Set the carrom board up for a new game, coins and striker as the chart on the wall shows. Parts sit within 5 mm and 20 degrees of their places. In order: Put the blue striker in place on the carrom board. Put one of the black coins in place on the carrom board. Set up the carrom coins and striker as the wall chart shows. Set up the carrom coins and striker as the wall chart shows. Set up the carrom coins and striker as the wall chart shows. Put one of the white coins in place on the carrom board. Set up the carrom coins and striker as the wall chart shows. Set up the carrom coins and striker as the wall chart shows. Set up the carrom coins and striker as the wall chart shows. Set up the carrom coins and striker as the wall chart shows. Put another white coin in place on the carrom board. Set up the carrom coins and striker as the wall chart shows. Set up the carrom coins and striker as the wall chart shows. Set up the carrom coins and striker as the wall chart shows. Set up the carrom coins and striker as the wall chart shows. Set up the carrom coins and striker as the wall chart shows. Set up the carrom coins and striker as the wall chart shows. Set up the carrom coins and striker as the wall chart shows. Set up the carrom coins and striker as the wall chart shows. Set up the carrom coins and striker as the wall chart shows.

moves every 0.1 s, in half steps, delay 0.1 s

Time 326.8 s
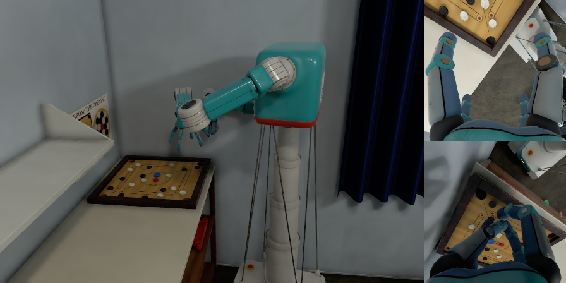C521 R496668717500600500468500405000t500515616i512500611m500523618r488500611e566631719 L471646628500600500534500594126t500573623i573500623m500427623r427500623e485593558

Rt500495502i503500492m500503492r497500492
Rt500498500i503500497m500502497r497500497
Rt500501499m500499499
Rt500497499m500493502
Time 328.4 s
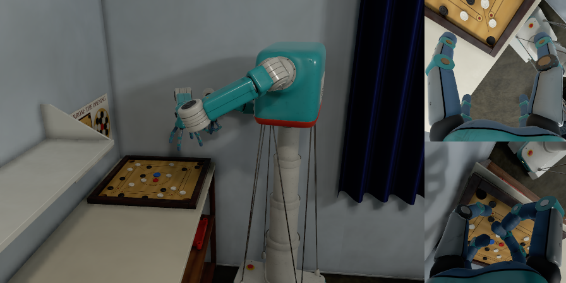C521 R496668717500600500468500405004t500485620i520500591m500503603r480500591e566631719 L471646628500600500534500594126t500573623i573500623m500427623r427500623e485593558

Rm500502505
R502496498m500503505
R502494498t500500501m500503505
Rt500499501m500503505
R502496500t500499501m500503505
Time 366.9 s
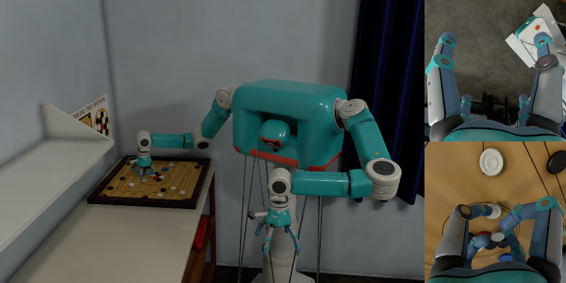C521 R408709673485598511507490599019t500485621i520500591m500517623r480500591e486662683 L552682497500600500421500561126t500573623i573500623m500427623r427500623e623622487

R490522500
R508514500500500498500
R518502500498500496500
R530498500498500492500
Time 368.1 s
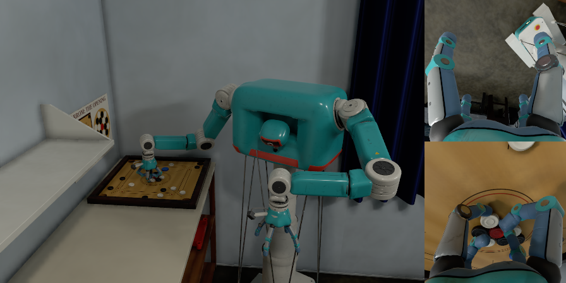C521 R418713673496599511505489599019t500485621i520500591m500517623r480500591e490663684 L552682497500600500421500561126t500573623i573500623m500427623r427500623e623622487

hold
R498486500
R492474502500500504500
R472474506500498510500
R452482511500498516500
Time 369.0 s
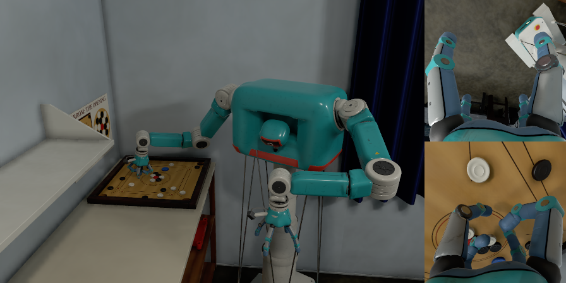C521 R399709676476596511506490599019t500485621i520500591m500517623r480500591e482659682 L552683497500600500421500561126t500573623i573500623m500427623r427500623e623622487

R418498515500496522500
R436498513500498512500
R464498506
R490498502
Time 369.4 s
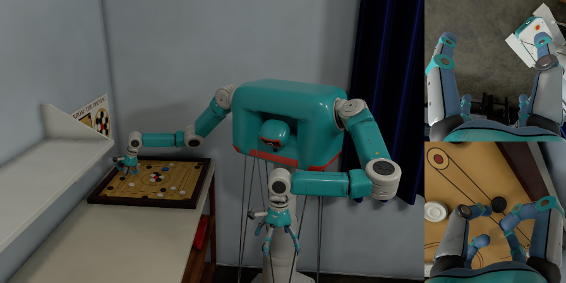C521 R383709679463592511505490599019t500485621i520500591m500517623r480500591e474656679 L552683497500600500421500561126t500573623i573500623m500427623r427500623e623622487

hold
hold
R478504502
R458512503
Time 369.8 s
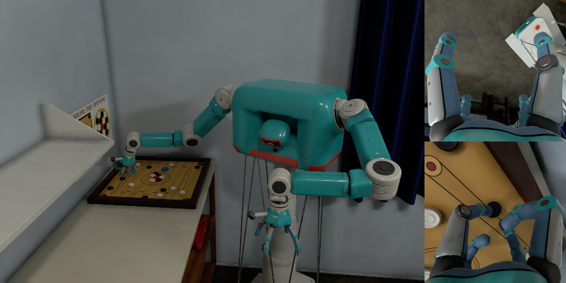C521 R382709679463592511505490599019t500485621i520500591m500517623r480500591e472655678 L552682497500600500421500561126t500573623i573500623m500427623r427500623e623622487

R466516500
R490520500
R512514500
R526504500
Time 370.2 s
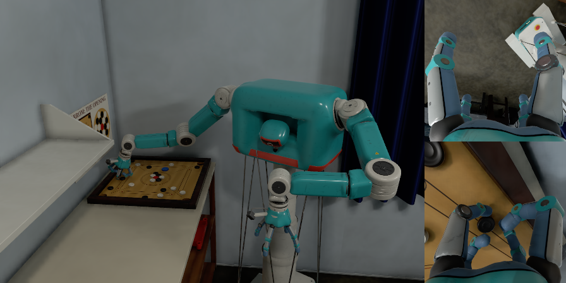C521 R376713679463592511505490599019t500485621i520500591m500517623r480500591e467652674 L552683497500600500421500561126t500573623i573500623m500427623r427500623e623622487

R544498501
R560498501t500501499e558530535
R578498501500500490500t500500499e557524537
R588498499500500478500
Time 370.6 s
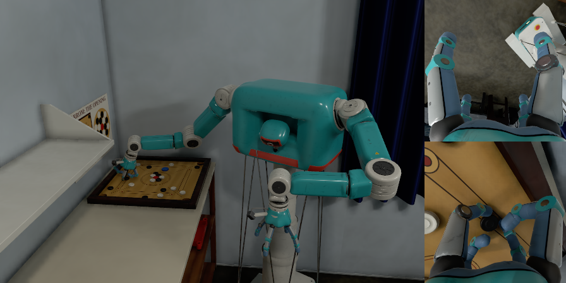C521 R385713679463592511505490599019t500485621i520500591m500517623r480500591e476658679 L552683497500600500421500561126t500573623i573500623m500427623r427500623e623622487

R590498499500500472500
R584498499500500474500t500500501
R568498499500500478500
R554498501500500482500
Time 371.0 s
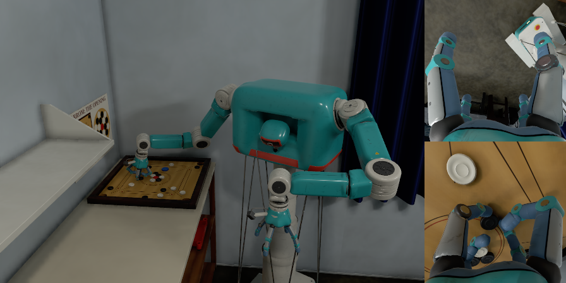C521 R406713679481598511503489599019t500485621i520500591m500517623r480500591e487661685 L552682497500600500421500561126t500573623i573500623m500427623r427500623e623622487

R536498500500500488500
R524498502500500492500
hold
R504498500
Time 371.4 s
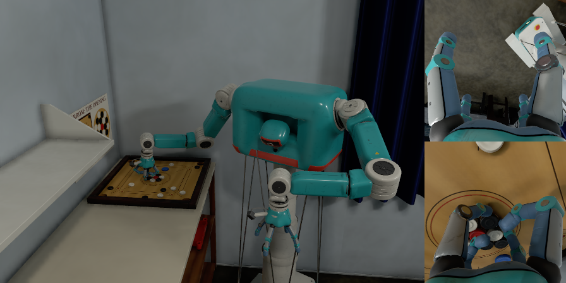C521 R413713679489599511502489599019t500485621i520500591m500517623r480500591e490661687 L552682497500600500421500561126t500573623i573500623m500427623r427500623e623622487

hold
hold
R498486502
R500474504
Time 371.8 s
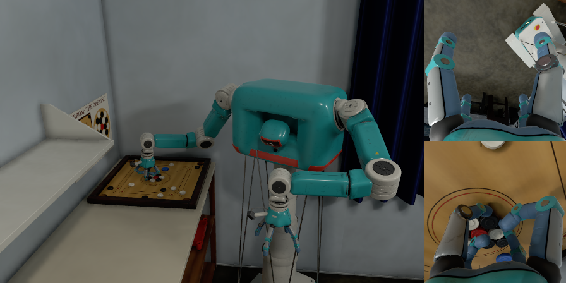C521 R413713679489599511502489599019t500485621i520500591m500517623r480500591e490662687 L552683497500600500421500561126t500573623i573500623m500427623r427500623e623622487

R522472514500500494500
R550480525500498488500
R577488537500498486500
R591496545500498486500e567494543
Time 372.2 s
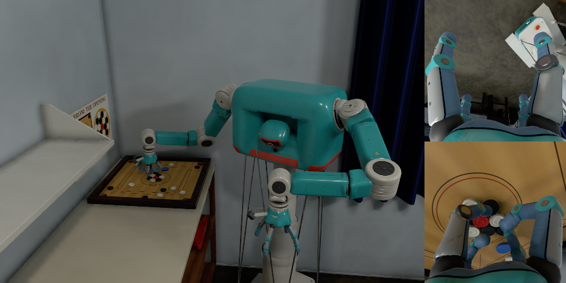C521 R418709682493599511501489599019t500485621i520500591m500517623r480500591e492661690 L552683497500600500421500561126t500573623i573500623m500427623r427500623e623622487

R599498549500498490500
R601498549500496496500
R603498549
R603500549500498500500
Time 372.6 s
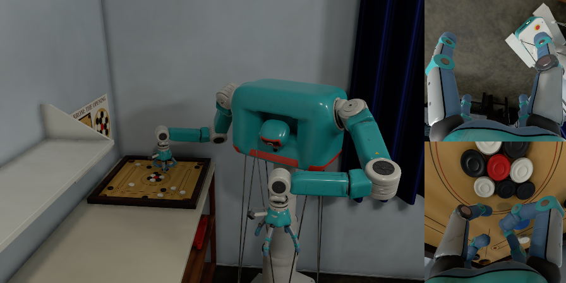C521 R439708691500599511499489599019t500485621i520500591m500517623r480500591e510659699 L552682497500600500421500561126t500573623i573500623m500427623r427500623e623622487

R601500549500498500500
R601498549500496500500
R601498549
R599498547498498498500
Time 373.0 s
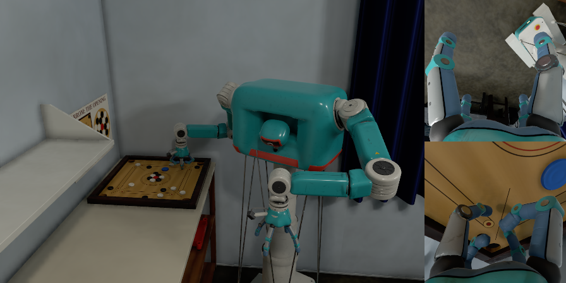C521 R461708702499599511497489599019t500485621i520500591m500517623r480500591e533655703 L552682497500600500421500561126t500573623i573500623m500427623r427500623e623622487

R583500539498498498500e580464503
R562500531500498500500
R536498518
hold
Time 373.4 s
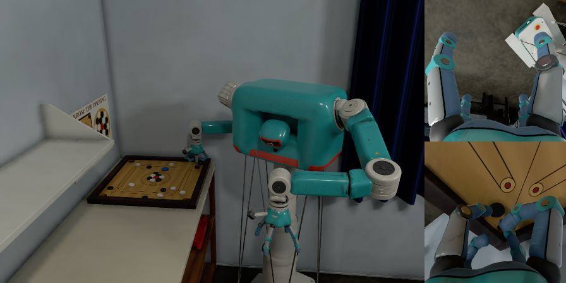C521 R479708710499599511495489599019t500485621i520500591m500517623r480500591e551648703 L552682497500600500421500561126t500573623i573500623m500427623r427500623e623622487

hold
hold
hold
R508506500
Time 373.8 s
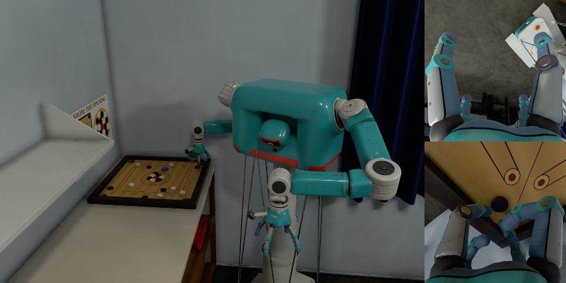C521 R481708711499599511495489599019t500485621i520500591m500517623r480500591e552647703 L552682497500600500421500561126t500573623i573500623m500427623r427500623e623622487

R514512502
R512518502
R504522500
R490516500500494500500
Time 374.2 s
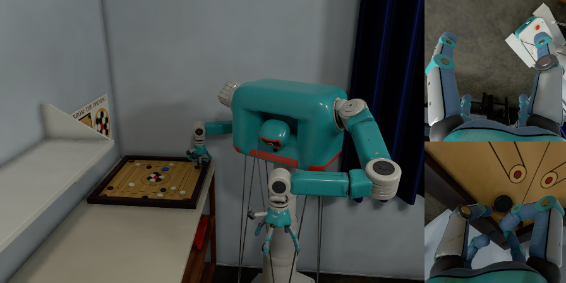C521 R483711711499599511495489599019t500485621i520500591m500517623r480500591e554648702 L552682497500600500421500561126t500573623i573500623m500427623r427500623e623622487

R476504500500486500500
R464498498500472500500
R456498497500460500500
R452498491500456500500
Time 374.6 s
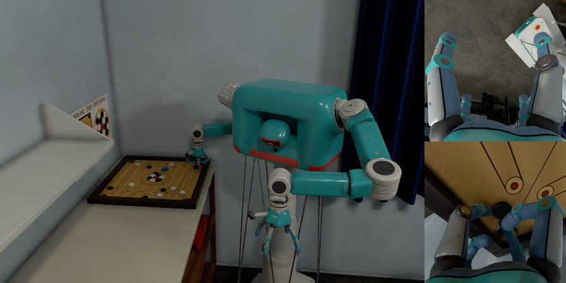C521 R478713711498599511484489598019t500485621i520500591m500517623r480500591e550648704 L552682497500600500421500561126t500573623i573500623m500427623r427500623e623622487

R446498485500454500500
R436498475500456500500
R428498465500460502500t500500499
R423496453500472502500
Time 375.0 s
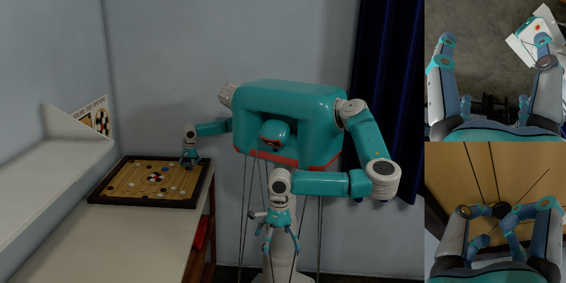C521 R464713707495599509449489585019t500485621i520500591m500517623r480500591e535648710 L552682497500600500421500561126t500573623i573500623m500427623r427500623e623622487

R421496445
R425498445500506500500
R431498451500520500500
R443496461500526500500t500500501
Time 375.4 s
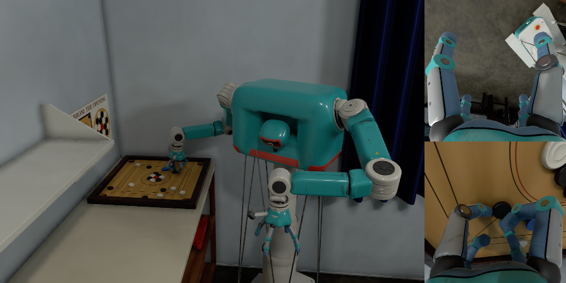C521 R447713695494599509445489583019t500485620i520500591m500517623r480500591e519654705 L552682497500600500421500561126t500573623i573500623m500427623r427500623e623622487

R458496471500526500500
R470498482500520500500
R482498490500514500500
R492498496
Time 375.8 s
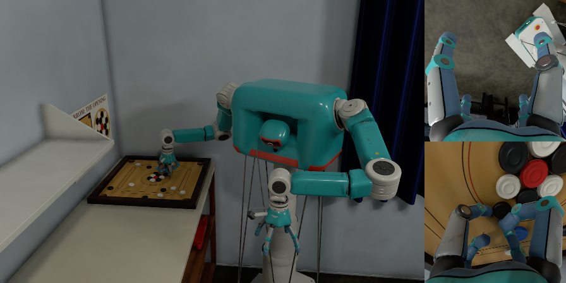C521 R439713690496599510459489591019t500485621i520500591m500517623r480500591e511657701 L552682497500600500421500561126t500573623i573500623m500427623r427500623e623622487

R498498500
hold
hold
hold
R502486502
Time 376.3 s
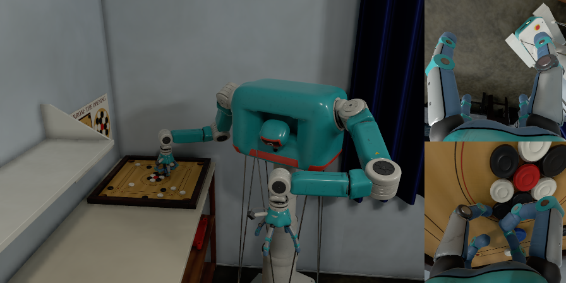C521 R438713689496599510462489592019t500485621i520500591m500517623r480500591e510658700 L552682497500600500421500561126t500573623i573500623m500427623r427500623e623622487

R504474504500502500500
R500474520500512500500
R494480536500524500500
R489490552500536500500
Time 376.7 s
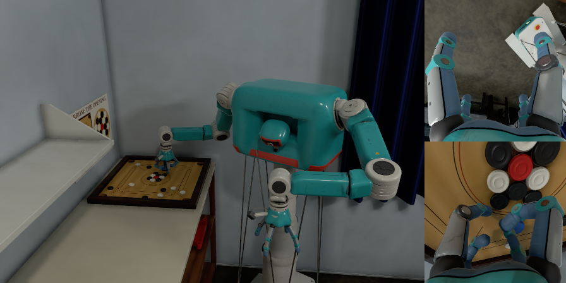C521 R438709692496599510467489594019t500485621i520500591m500517623r480500591e510657702 L552682497500600500421500561126t500573623i573500623m500427623r427500623e623622487

R487496560498542500500
R489498556498540502500
R493498544500530502500e492496504
R496498524500516502500e496496506
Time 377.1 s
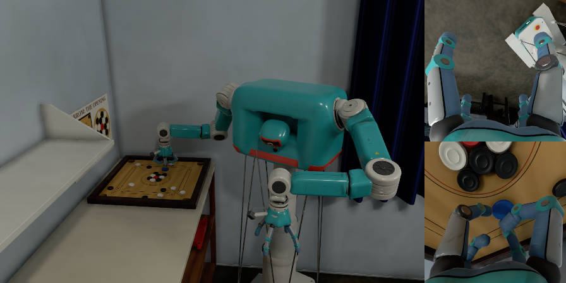C521 R435708705499599510497490599019t500485621i520500591m500517623r480500591e508657702 L552683497500600500421500561126t500573623i573500623m500427623r427500623e623622487

hold
R500498502502502500500
hold
R500498500500500500500
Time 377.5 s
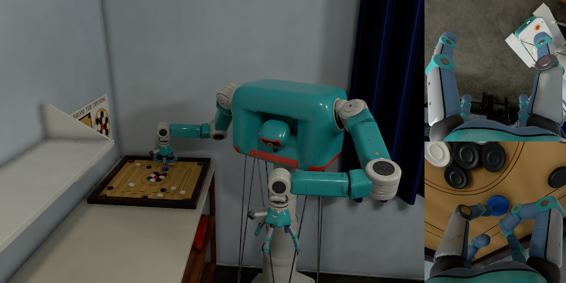C521 R435708706499599511501489599019t500485621i520500591m500517623r480500591e508656702 L552682497500600500421500561126t500573623i573500623m500427623r427500623e623622487

R494498500
R470504498500500508500
R446512499500500514500
R458520501
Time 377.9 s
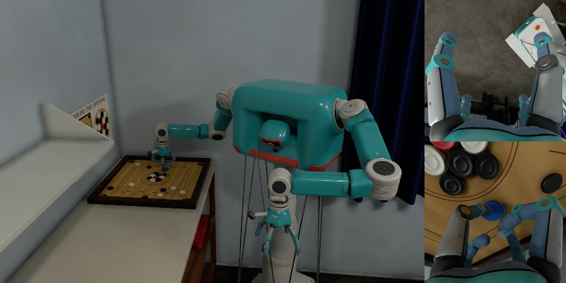C521 R429710706494599511501489599019t500485621i520500591m500517623r480500591e504657701 L552682497500600500421500561126t500573623i573500623m500427623r427500623e623622487

R486522500
R510512500
R522504502500500496500
R536498502500500492500
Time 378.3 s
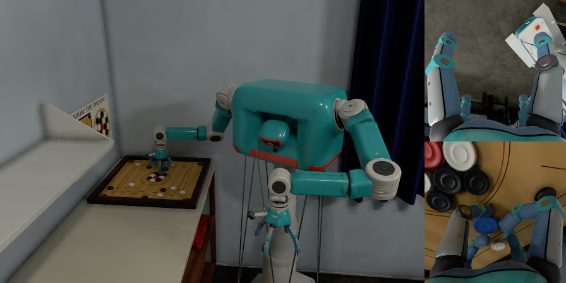C521 R429713706494599511501489599019t500485621i520500591m500517623r480500591e504658700 L552682497500600500421500561126t500573623i573500623m500427623r427500623e623622487

R550498501500500490500
R566498501500500492500
R578498501
R578498501500500498500
